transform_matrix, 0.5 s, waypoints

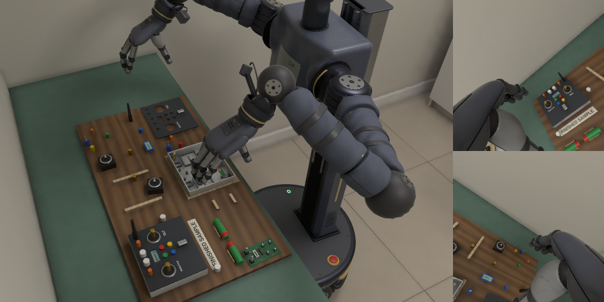R 498 -116 325, 0 0 -100, 100 0 0, 96, tips 15 -12 123, 21 106 124, 4 106 125, -13 107 122, -28 104 102. L 446 324 326, -1 0 -100, -100 0 1, 96, tips 15 12 123, 21 -106 124, 4 -106 125, -13 -107 122, -28 -104 102. Base. Camera 689 953 1018, -27 -67 -69, -93 37 1
right matrix: 0.000 1.000 -0.004 0.498 1.000 0.000 0.001 -0.116 0.001 -0.004 -1.000 0.325; gripper: 0.096; thumb: 0.015 -0.012 0.123; index: 0.021 0.106 0.124; middle: 0.004 0.106 0.125; ring: -0.013 0.107 0.122; little: -0.028 0.104 0.102
left matrix: 0.001 -1.000 -0.005 0.446 -1.000 -0.001 0.000 0.324 0.000 0.005 -1.000 0.326; gripper: 0.096; thumb: 0.015 0.012 0.123; index: 0.021 -0.106 0.124; middle: 0.004 -0.106 0.125; ring: -0.013 -0.107 0.122; little: -0.028 -0.104 0.102
base: 0.000 0.000 0.000

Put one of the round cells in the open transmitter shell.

right matrix: 0.000 1.000 0.000 0.496 1.000 0.000 0.001 -0.115 0.001 0.000 -1.000 0.327
left matrix: 0.002 -1.000 -0.001 0.443 -1.000 -0.002 -0.001 0.324 0.001 0.001 -1.000 0.328
base: -0.001 0.000 0.083
